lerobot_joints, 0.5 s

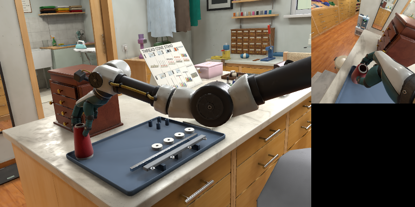R joints 63 -14 45 -6 -64 29, 744 -49 97, 8 34 -94, 98 -22 1, 38, tips 16 20 124, 24 73 125, 6 73 125, -10 40 63, -21 39 57. Torso joints 339. Base. Camera 65 473 416, 56 -77 -29, -82 -57 -7
{"j1.pos": 63.1, "j2.pos": -14.0, "j3.pos": 44.7, "j4.pos": -6.0, "j5.pos": -64.0, "j6.pos": 29.5, "grip.pos": 40, "thumb_x.pos": 15.6, "thumb_y.pos": 19.6, "thumb_z.pos": 124.0, "index_x.pos": 23.5, "index_y.pos": 72.7, "index_z.pos": 125.0, "middle_x.pos": 5.9, "middle_y.pos": 73.1, "middle_z.pos": 125.2, "ring_x.pos": -9.6, "ring_y.pos": 40.3, "ring_z.pos": 62.6, "little_x.pos": -21.4, "little_y.pos": 39.4, "little_z.pos": 56.7, "t1.pos": 338.6, "forward.pos": 0.0, "left.pos": 0.0, "turn_left.pos": 0.0}

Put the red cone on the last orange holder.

{"j1.pos": 63.7, "j2.pos": -12.1, "j3.pos": 55.0, "j4.pos": -3.3, "j5.pos": -74.8, "j6.pos": 26.9, "grip.pos": 25, "thumb_x.pos": 15.3, "thumb_y.pos": 30.8, "thumb_z.pos": 122.2, "index_x.pos": 23.5, "index_y.pos": 67.7, "index_z.pos": 125.0, "middle_x.pos": 6.2, "middle_y.pos": 65.8, "middle_z.pos": 123.6, "ring_x.pos": -9.6, "ring_y.pos": 40.4, "ring_z.pos": 57.9, "little_x.pos": -20.9, "little_y.pos": 40.2, "little_z.pos": 53.3, "t1.pos": 338.6, "forward.pos": 0.0, "left.pos": 0.1, "turn_left.pos": 0.0}
